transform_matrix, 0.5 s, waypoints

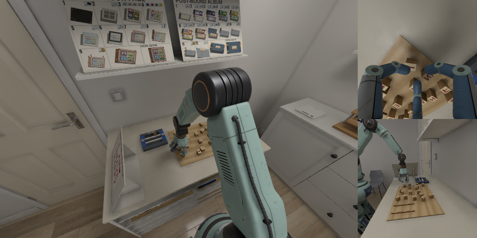R 459 -7 63, 1 1 -100, 99 13 1, 33, tips 0 -24 133, 21 12 132, -21 12 132. Base. Camera 47 177 722, 70 -29 -65, -39 -92 0
matrix: -0.131 0.991 0.011 0.459 0.991 0.130 0.008 -0.007 0.006 0.012 -1.000 0.063; gripper: 0.033; thumb: 0.000 -0.024 0.133; index: 0.021 0.012 0.132; middle: -0.021 0.012 0.132
base: 0.000 0.000 0.000

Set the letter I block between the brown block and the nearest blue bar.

matrix: 0.020 1.000 0.003 0.443 1.000 -0.020 0.001 -0.016 0.001 0.003 -1.000 0.055
